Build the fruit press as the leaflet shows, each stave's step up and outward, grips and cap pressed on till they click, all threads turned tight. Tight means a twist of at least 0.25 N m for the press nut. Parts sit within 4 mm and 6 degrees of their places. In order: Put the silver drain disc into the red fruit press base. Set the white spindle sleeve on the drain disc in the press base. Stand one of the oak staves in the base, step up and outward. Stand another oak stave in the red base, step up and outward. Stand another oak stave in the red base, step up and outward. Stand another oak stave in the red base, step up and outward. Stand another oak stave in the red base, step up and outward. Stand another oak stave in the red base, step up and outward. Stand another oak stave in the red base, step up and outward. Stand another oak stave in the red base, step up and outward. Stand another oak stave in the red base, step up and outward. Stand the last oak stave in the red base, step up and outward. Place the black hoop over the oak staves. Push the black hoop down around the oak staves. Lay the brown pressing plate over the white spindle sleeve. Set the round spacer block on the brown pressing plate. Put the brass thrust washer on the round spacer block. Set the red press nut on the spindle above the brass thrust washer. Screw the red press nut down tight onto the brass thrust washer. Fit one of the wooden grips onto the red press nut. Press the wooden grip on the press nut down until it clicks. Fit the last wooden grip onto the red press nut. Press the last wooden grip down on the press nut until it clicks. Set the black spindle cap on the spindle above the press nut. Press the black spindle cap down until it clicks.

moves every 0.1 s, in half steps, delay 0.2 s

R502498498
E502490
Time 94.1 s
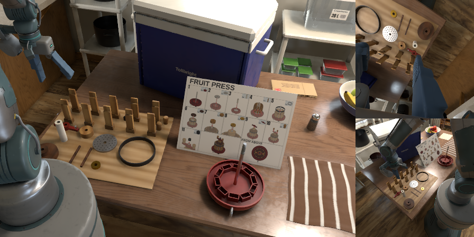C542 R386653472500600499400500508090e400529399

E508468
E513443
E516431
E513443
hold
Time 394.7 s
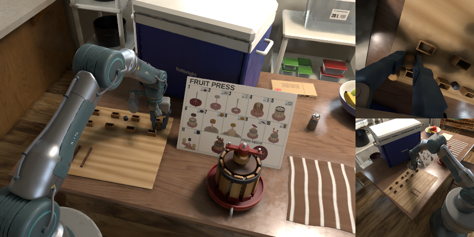C542 R480728492500600499400500508023e450606423

R518422472500512500500
R530412451500520500500
R544406434500528500500
R554410422498534500500
R564418416498538500500
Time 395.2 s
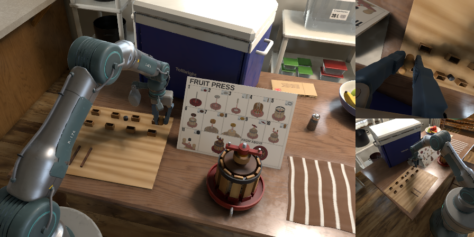C542 R484714487500600500401500516023e450596416

R567422416498540501500
R571424414498542501500
R575428413497542499500
R579432415499542498500
R582434417499542498500
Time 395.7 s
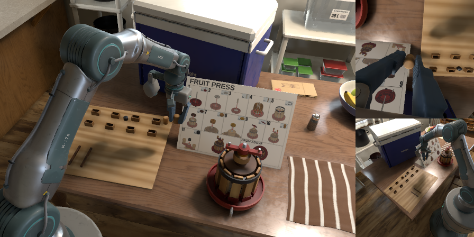C542 R501693467499600500412499548023e454581399

R586436418499544498500
R589440419499544499500
R592444422499544499500
R593448423498546499500
R597452425500546500500
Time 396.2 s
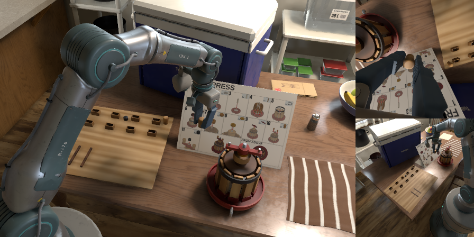C542 R523676445499600500438499578023e459576385

R601458427500546500500
R603466429498546499500
R601476433498544499500
R590492444499538498500
R572508457498530498500
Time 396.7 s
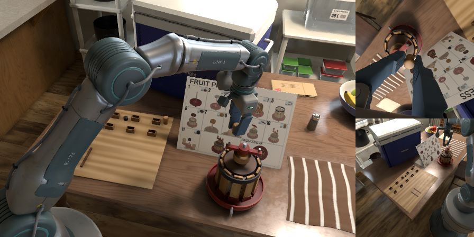C542 R550665426498600500476500597023e472580377

R545522472500520498500
R523528485500512498500
R506518494
hold
hold
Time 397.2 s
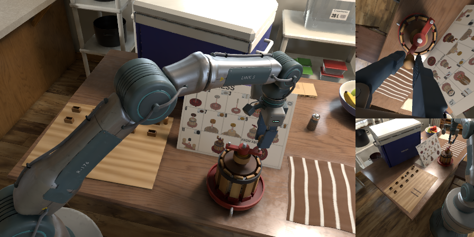C542 R567668417499600500500500600023e483589375

R498496498
hold
hold
hold
hold
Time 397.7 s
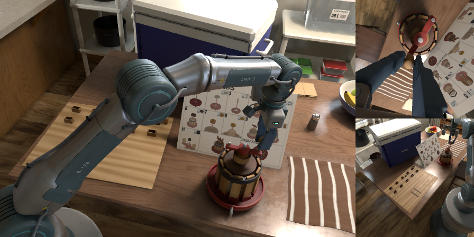C542 R567669417499600499500501600023e483590376

R496506496
R494516496
R494520496
R496514498
R496508498
hold
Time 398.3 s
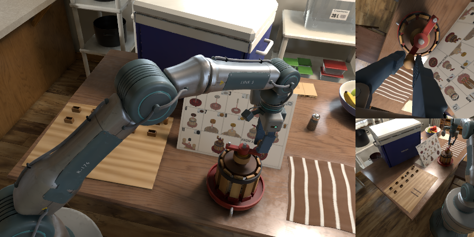C542 R567673416499600499500501600023e483590375

hold
R498494498502500500500
hold
hold
R498500498
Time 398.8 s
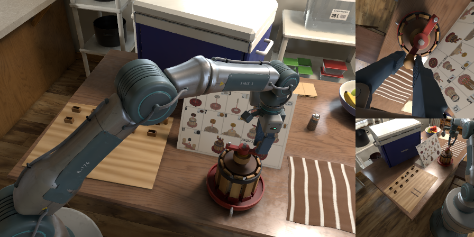C542 R567673416499600500500500600023e483590375

R498504498500500500513
hold
hold
hold
hold
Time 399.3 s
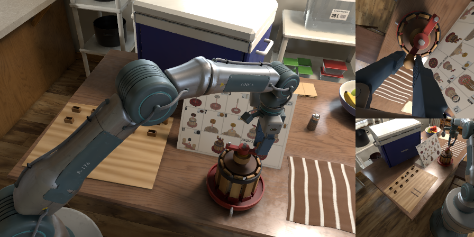C542 R567674416499600500500500600023e483590375

hold
hold
hold
R498494498
R498482500
R496466500
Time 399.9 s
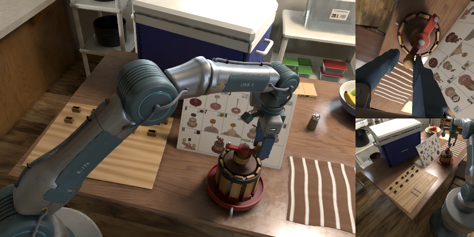C542 R567674416499600500500500600036e483590375

R496460496
R498466490498500500500
R498478478
R498490470
R498506476
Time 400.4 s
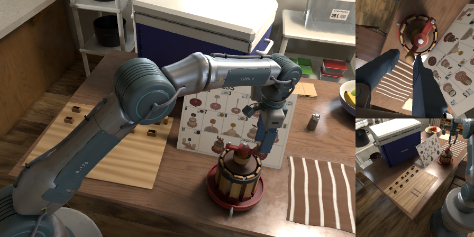C542 R567668416499600500500500600036e482589375

R498518488
R498526498
R498528498500500500500
R498530498
hold
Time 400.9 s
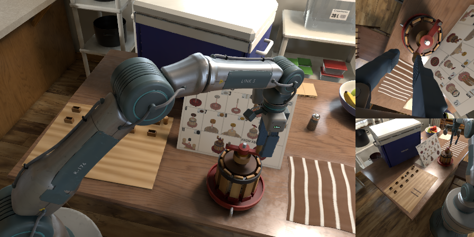C542 R567668412500600500500500600036e482587373

hold
R498508498
R496486498498500502504
R486466500
R468452504
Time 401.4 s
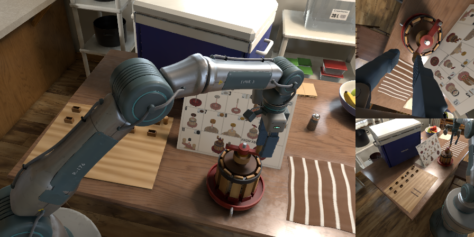C542 R567668412499600500500500600036e482588373

R440462511500498498500
R416482519
R398502530500496500500
R388514538
R386524545500496502500
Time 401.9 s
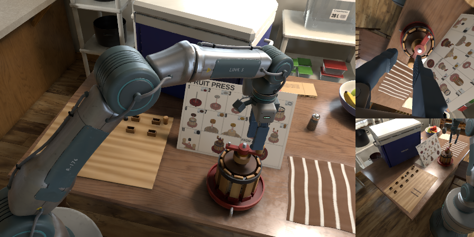C542 R556661414500600500499500600040e473579372

R387528551500496502500
R393534558
R398536565500496500500
R406540573
R411542579502496502500
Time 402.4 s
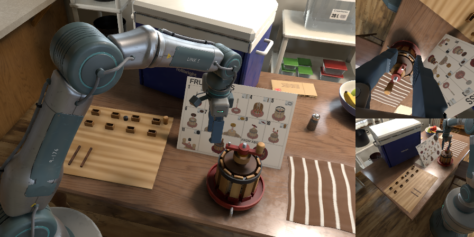C542 R527668427499600499497501600040e457569374

R420546584502496502500
R427548588
R436548596502496500500
R444550599
R451552603502496500500
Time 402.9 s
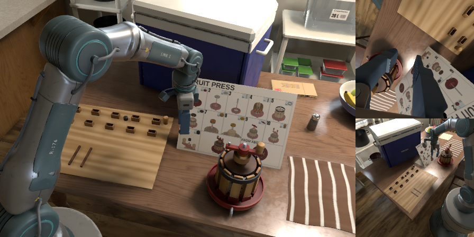C542 R505680448500600499493501600040e451571385

R458552605502496500500
R467552608502496500500
R474554608502496500500
R481558607
R487560605502498500500
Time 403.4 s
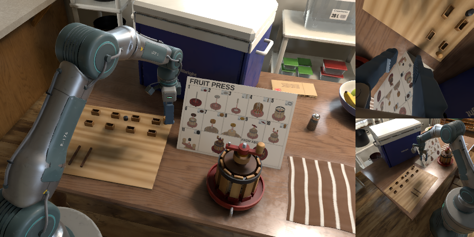C542 R493695476500600499490501599040e451584404

R492558594502498500500
R496556576
R498546550502498500500
R501534528
R503516510
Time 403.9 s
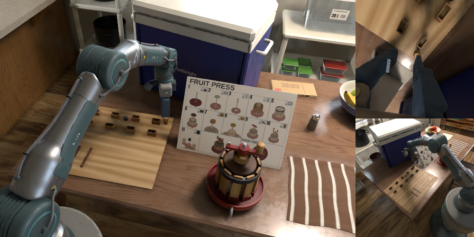C542 R490711501499600498488502599040e452608423

hold
hold
R498496498
hold
hold
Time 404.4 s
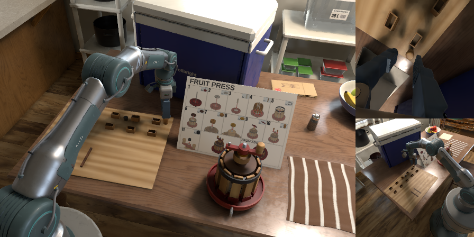C542 R490716505499600499487501599040e453614426

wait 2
R500516498502500498500
R500536498
R500548498
R500546498500500500497
R499536496
R499520494
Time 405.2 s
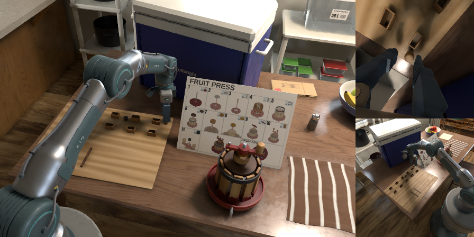C542 R490722506500600500487500599040e454617427

R497506496
R499500496
hold
R498498498500500500463
hold
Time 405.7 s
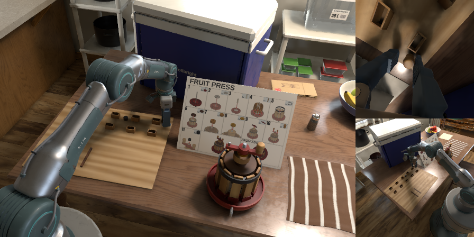C542 R490728505500600500487500599037e454620428

hold
hold
hold
hold
R497474496
R495452489
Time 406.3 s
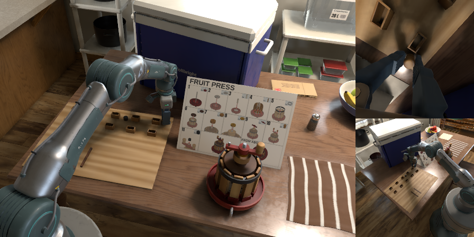C542 R490728505500600499487501599023e454620428

R494428467500504498500
R491422442500508500500
R489418420500512500500
R489422405500514500500
R492426397498516500500
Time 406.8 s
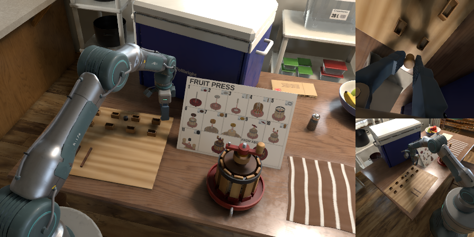C542 R489714497500600500491500600023e452607422

R499430394498518502500
R508434392498518502500
R516436392498518502500
R527438395498520500500
R536440397498522500500
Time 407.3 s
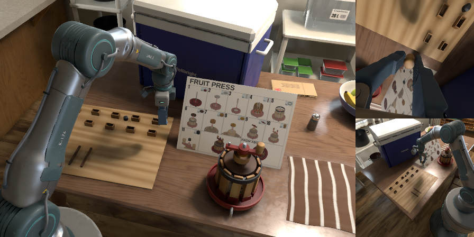C542 R490696470500600501506499600023e449582402

R548440399498522500500
R559442405498522500500
R572444412498520500500
R583448420498520499500
R592452428498522499500
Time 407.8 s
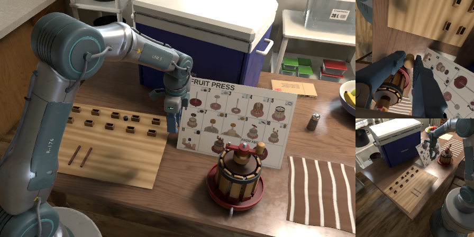C542 R502681444499600501525499597023e448569383

R599458436497522499500
R605462444498520501500
R608468453500518500500
R600478463499516498500
R586486470499514498500
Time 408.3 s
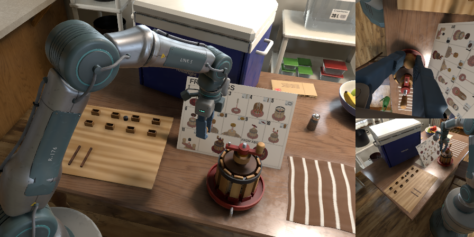C542 R527670428498600500543500590023e456569375

R562496480499510498500
R541504488499506498500
R518506494
R503502498
hold
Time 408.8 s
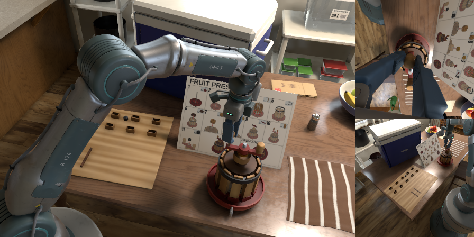C542 R546669422499600500551501586023e468576375

hold
hold
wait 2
R496506498502500499500
R495514499
R496516498
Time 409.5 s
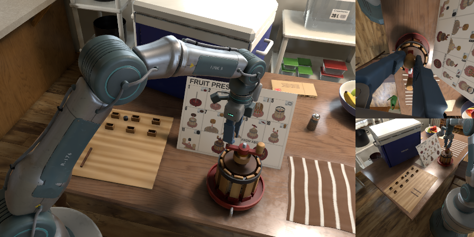C542 R546669422499600500551501586023e468577375

R497514499
R499508498
hold
hold
R497500499
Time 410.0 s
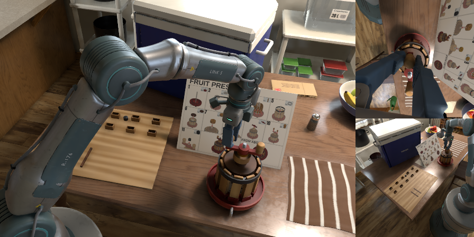C542 R545673422499600500551500586023e469577376

R497502499499500498513
hold
hold
hold
R498494497
R499480498
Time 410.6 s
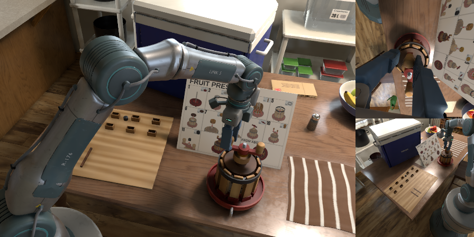C542 R545674423500600500551500586036e469577376

R500466500
R496462498501500502500
R492466491
R489478481
R483490475
